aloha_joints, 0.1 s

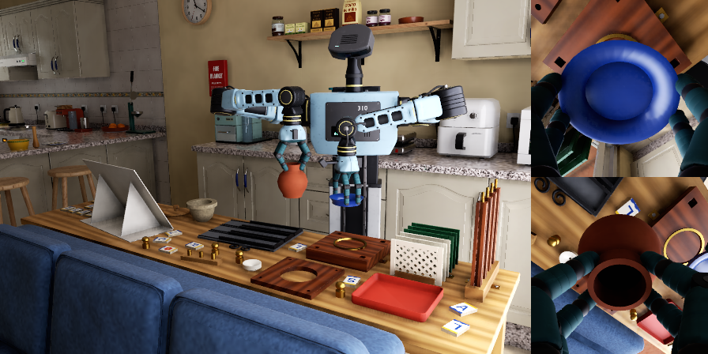R joints 108 55 -95 125 -76 93 136, 376 -172 290, 0 0 -100, -41 91 0, 33, tips 19 -24 130, 19 25 130, -19 26 130, -19 -25 130. L joints 101 19 -104 110 96 -76 114, 367 1 194, 0 0 -100, -91 -41 0, 94, tips 19 54 132, 19 -56 132, -19 -55 133, -19 56 132. Torso joints 719. Base. Camera 1811 119 556, -95 -25 -20, -25 97 -2
[1.756, 0.326, -1.819, 1.928, 1.674, -1.335, 1.992, 0.84, 0.019, 0.054, 0.132, 0.019, -0.056, 0.132, -0.019, -0.055, 0.133, -0.019, 0.056, 0.132, 1.880, 0.965, -1.654, 2.183, -1.331, 1.615, 2.366, 0.30, 0.019, -0.024, 0.130, 0.019, 0.025, 0.130, -0.019, 0.026, 0.130, -0.019, -0.025, 0.130, 0.719, 0.000, 0.000, 0.000]

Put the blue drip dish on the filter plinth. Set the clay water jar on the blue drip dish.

[1.663, 0.322, -1.939, 1.918, 1.536, -1.221, 2.009, 0.71, 0.018, 0.024, 0.132, 0.022, -0.007, 0.128, -0.016, -0.009, 0.129, -0.016, 0.008, 0.128, 1.852, 0.909, -1.668, 2.168, -1.363, 1.576, 2.401, 0.16, 0.018, -0.002, 0.121, 0.022, -0.013, 0.111, -0.016, -0.014, 0.108, -0.016, 0.013, 0.110, 0.720, 0.000, 0.000, 0.000]
